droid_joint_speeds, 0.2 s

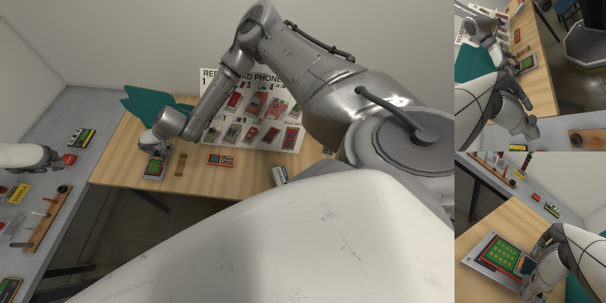R joints 82 33 -117 106 16 -32 89, 549 52 830, 0 0 -100, 61 79 0, 23, tips 15 23 122, 17 78 123, 7 47 76, -11 44 68. L joints 61 83 -71 119 99 -51 -61, 562 339 958, 29 18 -94, 16 96 24, 2, tips 17 -37 122, 19 -64 124, 7 -47 81, -11 -43 71. Torso joints 761. Base. Head -29 60. Camera 114 -30 1443, 43 -24 -87, -48 -87 0

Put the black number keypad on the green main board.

[0.05, 0.12, 0.03, 0.19, -0.04, -0.10, 0.01, 0.77, 0.000, 0.000, 0.000, 0.001, 0.008, 0.000, 0.000, -0.007, 0.006, 0.000, 0.000, 0.000, 0.00, 0.00, 0.00, 0.00, 0.00, 0.00, 0.01, 0.98, 0.000, 0.000, 0.000, 0.000, 0.000, 0.000, 0.000, 0.000, 0.000, 0.000, 0.000, 0.000, 0.000, 0.000, 0.000, 0.00, 0.00, 0.00]
